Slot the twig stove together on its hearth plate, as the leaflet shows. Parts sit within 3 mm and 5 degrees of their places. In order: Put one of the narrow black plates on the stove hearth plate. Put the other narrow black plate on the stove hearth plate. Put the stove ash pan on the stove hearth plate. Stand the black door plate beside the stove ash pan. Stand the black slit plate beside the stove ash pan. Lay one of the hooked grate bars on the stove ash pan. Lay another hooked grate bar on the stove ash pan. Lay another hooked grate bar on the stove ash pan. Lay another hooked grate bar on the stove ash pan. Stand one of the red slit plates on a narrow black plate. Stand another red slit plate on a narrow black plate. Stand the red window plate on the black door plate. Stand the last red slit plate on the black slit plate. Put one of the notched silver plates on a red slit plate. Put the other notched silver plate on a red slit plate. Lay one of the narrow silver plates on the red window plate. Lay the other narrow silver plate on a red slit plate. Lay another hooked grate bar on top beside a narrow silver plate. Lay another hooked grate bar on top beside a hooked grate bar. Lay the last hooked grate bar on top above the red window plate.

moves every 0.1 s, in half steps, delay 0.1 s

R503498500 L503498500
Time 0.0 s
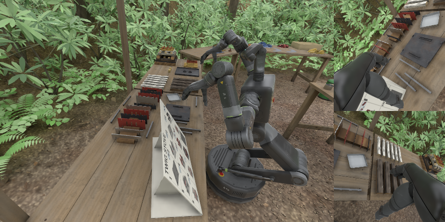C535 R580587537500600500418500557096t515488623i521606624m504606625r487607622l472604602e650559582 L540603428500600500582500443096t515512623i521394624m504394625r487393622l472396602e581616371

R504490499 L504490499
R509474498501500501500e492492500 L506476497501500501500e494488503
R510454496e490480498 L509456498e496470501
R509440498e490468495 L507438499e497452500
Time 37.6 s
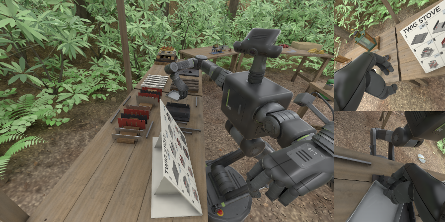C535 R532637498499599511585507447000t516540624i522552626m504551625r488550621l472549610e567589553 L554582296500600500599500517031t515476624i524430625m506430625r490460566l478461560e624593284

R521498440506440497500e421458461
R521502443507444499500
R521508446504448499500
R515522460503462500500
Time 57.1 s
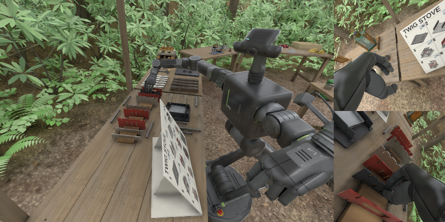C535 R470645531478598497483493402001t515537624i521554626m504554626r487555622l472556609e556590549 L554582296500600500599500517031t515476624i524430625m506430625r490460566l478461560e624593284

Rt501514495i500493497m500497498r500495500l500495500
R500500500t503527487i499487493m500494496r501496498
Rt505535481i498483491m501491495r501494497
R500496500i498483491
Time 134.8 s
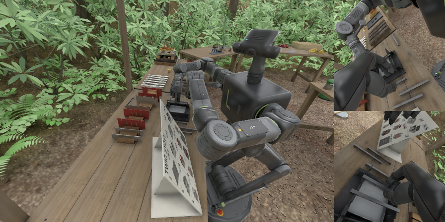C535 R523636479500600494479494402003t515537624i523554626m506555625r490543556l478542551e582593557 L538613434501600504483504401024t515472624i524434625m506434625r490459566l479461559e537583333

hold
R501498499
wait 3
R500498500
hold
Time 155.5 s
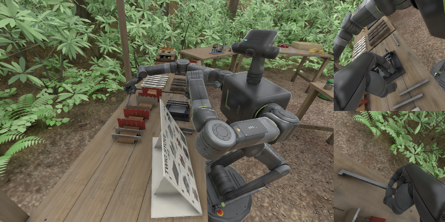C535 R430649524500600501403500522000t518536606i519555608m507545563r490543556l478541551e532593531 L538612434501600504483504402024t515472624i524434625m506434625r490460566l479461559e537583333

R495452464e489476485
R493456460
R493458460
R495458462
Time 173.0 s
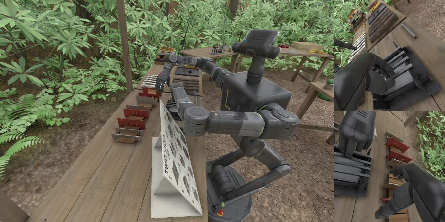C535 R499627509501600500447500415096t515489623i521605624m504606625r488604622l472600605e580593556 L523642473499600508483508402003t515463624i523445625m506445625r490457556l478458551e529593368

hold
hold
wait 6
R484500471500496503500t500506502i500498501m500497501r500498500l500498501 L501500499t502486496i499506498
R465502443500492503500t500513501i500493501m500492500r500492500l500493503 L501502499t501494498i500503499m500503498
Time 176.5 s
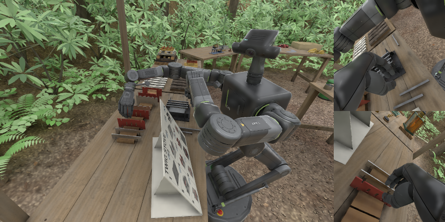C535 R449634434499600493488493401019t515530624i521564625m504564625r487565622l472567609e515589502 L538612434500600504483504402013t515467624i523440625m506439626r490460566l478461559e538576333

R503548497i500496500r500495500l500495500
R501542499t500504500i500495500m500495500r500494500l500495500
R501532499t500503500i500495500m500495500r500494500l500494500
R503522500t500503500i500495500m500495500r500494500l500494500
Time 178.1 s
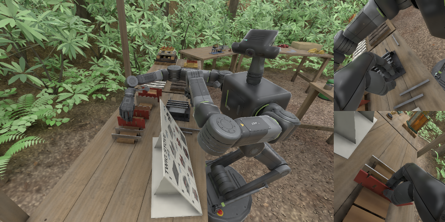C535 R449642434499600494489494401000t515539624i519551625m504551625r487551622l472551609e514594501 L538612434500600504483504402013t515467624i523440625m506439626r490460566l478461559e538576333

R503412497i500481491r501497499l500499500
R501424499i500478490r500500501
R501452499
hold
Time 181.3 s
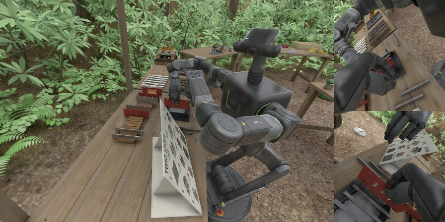C535 R519628467504599486506486401000t516541623i520553626m503551624r488548622l473548609e566590553 L538612434500600504483504402013t515467624i523440625m506439626r490460566l478461559e538576332

R504522499
R504522499
R503522497
R501520499
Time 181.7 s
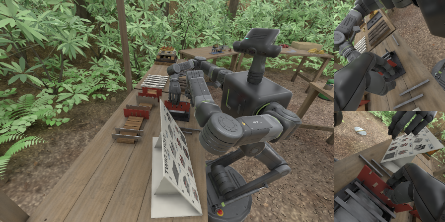C535 R519633467504599486506485401000t516541623i520553626m503551624r488548622l473548609e566591553 L538612434500600504483504402013t515467624i523440625m506439626r490460566l478461559e538576332

R501520499
R501512499
hold
Rt498530484m502493496r500498499
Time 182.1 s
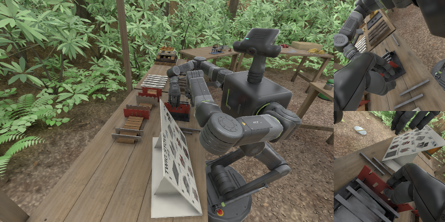C535 R519636467504599486506485401000t516541623i520553626m503551624r488548622l473548609e566591553 L538612434500600504483504402013t515467624i523440625m506439626r490460566l478461559e538576332

hold
hold
Rt498516493i500488495m500496498r500499500
Rt501500500i500499500m499499500r501500500
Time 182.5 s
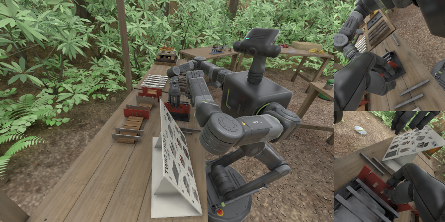C535 R519636467504599486506486401000t516541623i520553626m505551625r487548622l473548609e566591553 L538612434500600504483504402013t515467624i523440625m506439626r490460566l478461559e538576332

R501496499t500499500i500501500m499501500r500501500l500501500
R501492499t500499500i500502500m499502500r500502500l500502500
R497468503t499499499i500502499m499502499r500503500l500503500
R488446511500502500500t499498500i500502500m500503500r500503500l500504500
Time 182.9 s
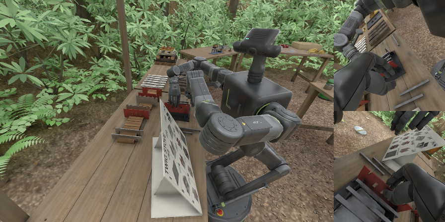C535 R519635468504599486506486401001t516538624i520556626m504553625r488550622l473549609e566591553 L538612434500600504483504402013t515467624i523440625m506439626r490460566l478461559e538576332

R458448540501506501500t499492500i500509499m500510500r500514501l499511500
R429470570503510503500i500509500m500510501r500511500l499514501
R406490593504512502500i501506500r500507499l499509500
R405502594504514502500r500504499l500508500
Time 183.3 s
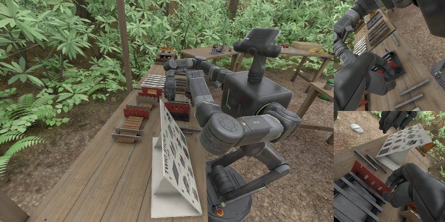C535 R509627477502599486501486401017t515531624i520564625m504562625r488561622l472561609e566591553 L539612434500600504483504402013t515467624i523440625m506439626r490460566l478461559e538576332

R403506593504514502500t500499501
R403508593506514503500r500503500
R402510594507512502500e454494482
R405512594507512502500e453492478
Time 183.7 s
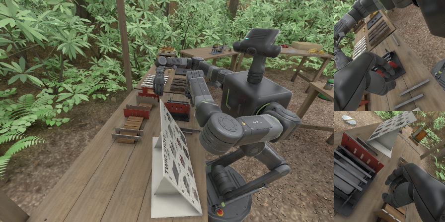C535 R488630498500599489492489401019t515530625i521564626m503564625r488565621l473567609e559591550 L538612434500600504483504402013t515467624i523440625m506439626r490460566l478461559e538576332

R406514593507514502500e442492472
R415514585506512503500
R432516567504510502500
R448516550504508502500
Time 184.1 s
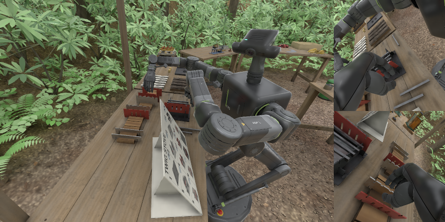C535 R472632513499600491485491402019t515530625i521564626m503564625r488565621l473567609e551590546 L538612434500600504483504402013t515467624i523440625m506439626r490460566l478461559e538576332

R472510526
hold
R500498500
hold
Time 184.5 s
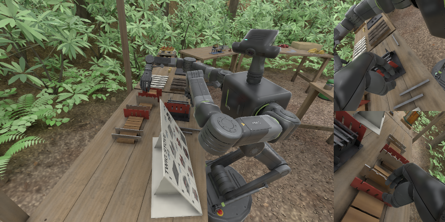C535 R467634518499600493482493402019t515530625i521564626m503564625r488565621l473567609e545590542 L538612434500600504483504402013t515467624i523440625m506439626r490460566l478461559e538576332

hold
R501516499t500506500i500494500m501495500r500495500l500495500
R501536499
R501548499t500506500i500494500m500495500l500495500
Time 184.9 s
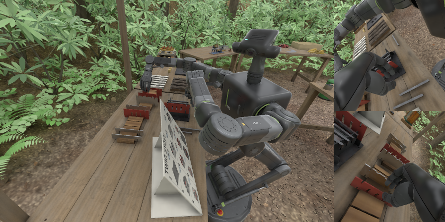C535 R467636518498600493482493402014t515532625i521562626m504561625r488562621l473564609e545591542 L538612434500600504483504402013t515467624i523440625m506439626r490460566l478461559e538576332

R501542499t500506500i500494500m500495500r500495500l500495500
R503532497t500506500i500494500m500495500r500495500l500495500
R504520499t500506500i500494500m500495500r500495500l500495500
R504510499t500505500i500495500m500495500r500495500l500495500
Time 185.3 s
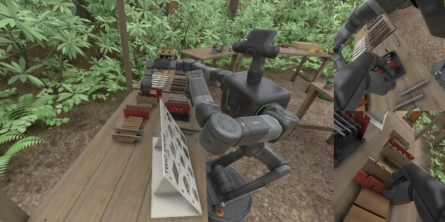C535 R467644518499600493482493402001t515539625i521555626m504555626r488556622l473558609e545594542 L538612434500600504483504402013t515467624i523440625m506439626r490460566l478461559e538576332

Rt501515494i499492496m500497498r500493500l500493500
Rt503528487i499486493m500494496l500495500
R501498499t505538479i498481490m501492495r501495498
Rt505536480i498482491r501493497l501497499
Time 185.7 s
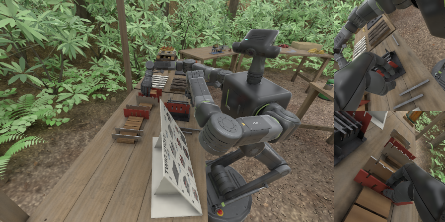C535 R467645518498600493482493402000t515540625i522553625m504553625r487553623l472553610e545594542 L538612434500600504483504402013t515467624i523440625m506439626r490460566l478461559e538576332

Rt505537480i497481491m501491496
R501494499t504536480r501493497
R501490499m500492496
R501480499r502493497
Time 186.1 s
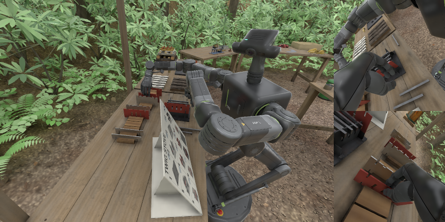C535 R467645518499600493483493402000t515541625i522552625m505553625r487553623l472553610e545594542 L538612434500600504483504402013t515467624i523440625m506439626r490460566l478461559e538576332

R502466496
R503442497e501478501
R503422497
R503416497
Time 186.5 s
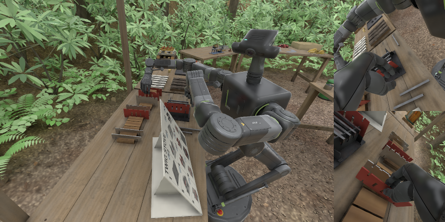C535 R467639518498600493482493402000t516541624i522554626m505553625r488551622l473551609e545592542 L538612434500600504483504402013t515467624i523440625m506439626r490460566l478461559e538576332

R503422497i497478489
R501450499
R501476499
hold
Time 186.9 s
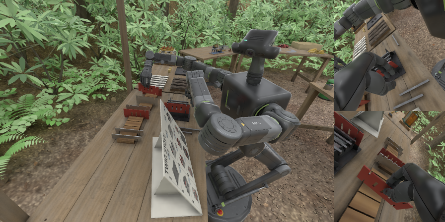C535 R467627518498600493482493402000t516542624i521554626m505552625r488550621l473550609e544588542 L538612434500600504483504402013t515467624i523440625m506439626r490460566l478461559e538576332

hold
hold
R529480490500498500500
R559464479500494500500
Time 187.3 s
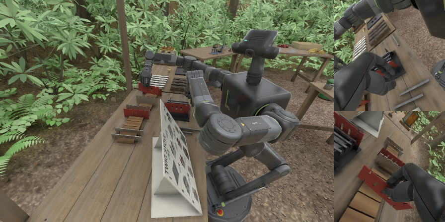C535 R467627518499600493482493402000t516542624i521554626m505552625r488549621l473550609e544588542 L538612434500600504483504402013t515467624i523440625m506439626r490460566l478461559e538576332

R594458466500490500500
R615466460500488497500
R630476455500486497500
R633484453500486497500
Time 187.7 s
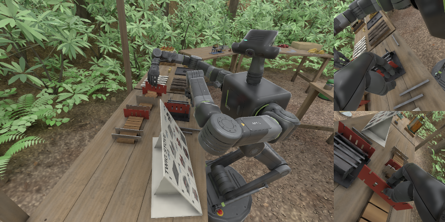C535 R485621512500600493488493401000t516542624i521554626m505552625r488549621l473550609e556589549 L539612434500600504483504402013t515467624i523440625m506439626r490460566l478461559e538576332

R630490453499486499500
R631494451497486497500
R627500455497486497500
R617508459499488496500
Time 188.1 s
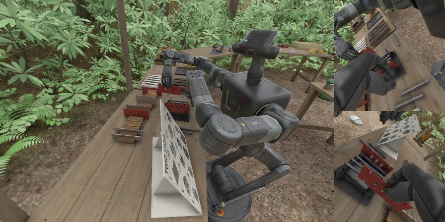C535 R510619503501600493497493400000t516542624i521555626m505552625r488549621l473550609e574591555 L538612434500600504483504402013t515467624i523440625m506439626r490460566l478461559e538576332

R585522469499492496500e559516509
R553532479497494497500t502534481m500493497e539514505
R523526490e520510504
hold
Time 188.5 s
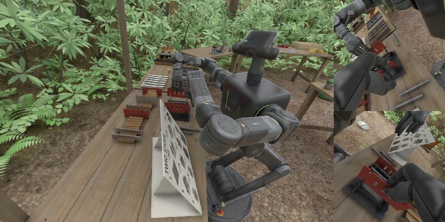C535 R525624498503600492503492400000t516542624i521554626m505552625r488549621l473550609e586594557 L539612434500600504483504402013t515467624i523440625m506439626r490460566l478461559e538577332

hold
hold
hold
R501504499
